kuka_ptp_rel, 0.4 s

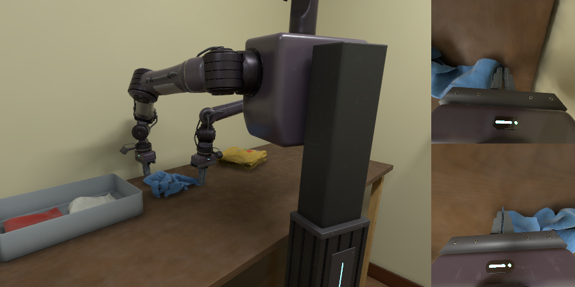R joints 74 -11 -104 55 -67 -8 132, 474 119 814, 5 7 -100, -40 91 4, 3. L joints 82 31 -117 47 -62 20 33, 590 328 818, -3 -8 -100, 98 21 -4, 4. Torso joints 770. Base. Camera -581 541 1271, 88 -40 -25, -41 -91 2

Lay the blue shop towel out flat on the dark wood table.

R: PTP_REL {A1 0.97, A2 0.63, A3 1.06, A4 1.70, A5 -1.29, A6 -0.20, A7 0.87}
R: GRIP(3.8)
L: PTP_REL {A1 1.36, A2 1.16, A3 0.51, A4 2.19, A5 -1.11, A6 -0.69, A7 0.37}
L: GRIP(0.0)
